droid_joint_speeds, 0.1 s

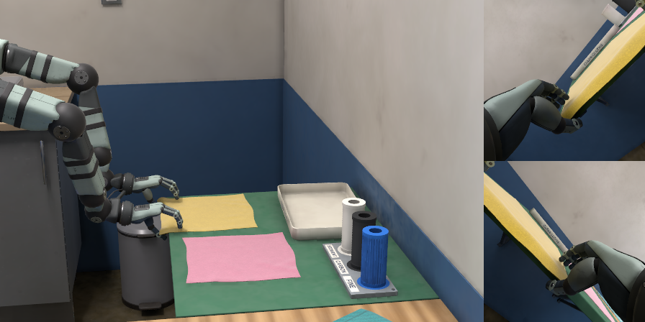R joints 76 5 22 75 -17 73 -40, 590 -99 1, 64 0 -77, 77 1 64, 41, tips 13 10 105, 18 63 105, 3 64 106, -10 66 102. L joints 80 -2 17 77 10 74 -7, 588 111 0, 64 0 -77, -77 -1 -64, 42, tips 13 -11 105, 17 -66 106, 3 -65 106, -10 -66 102. Torso joints 806. Base. Camera 564 -1960 780, 11 95 -30, 99 -12 -1

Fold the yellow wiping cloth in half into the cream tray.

[0.01, -0.01, -0.02, 0.04, -0.01, 0.04, 0.00, 0.60, 0.000, 0.021, 0.000, 0.000, -0.013, 0.000, 0.000, -0.017, 0.000, 0.000, -0.015, 0.000, 0.01, 0.01, 0.01, 0.06, 0.01, 0.04, 0.00, 0.58, 0.000, -0.012, 0.000, 0.000, 0.016, 0.000, 0.000, 0.015, 0.000, 0.000, 0.015, 0.000, 0.000, 0.000, 0.000, 0.00]
